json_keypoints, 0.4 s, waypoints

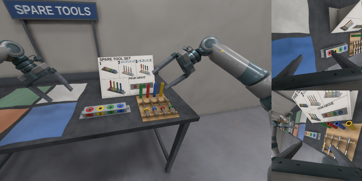R 606 -256 206, 13 75 -65, 3 -66 -75, 128. L 691 307 131, 0 -42 -91, 1 -91 42, 128. Base. Head -11 32. Camera 144 -18 448, 83 -17 -53, -20 -98 0
{"right": {"points": [590.5, -345.5, 284.8, 603.2, -206.9, 262.0, 608.0, -304.7, 151.0]}, "left": {"points": [691.5, 357.4, 239.3, 692.4, 239.6, 161.8, 690.6, 373.7, 99.2]}, "base": [0.0, 0.0, 0.000], "head": [-0.201, 0.550]}

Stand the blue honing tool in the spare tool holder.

{"right": {"points": [610.8, -246.3, 279.4, 590.8, -127.5, 206.1, 591.3, -260.2, 140.4]}, "left": {"points": [691.4, 357.9, 238.9, 692.2, 240.1, 161.5, 690.4, 374.1, 98.9]}, "base": [-0.1, 0.0, 0.000]}
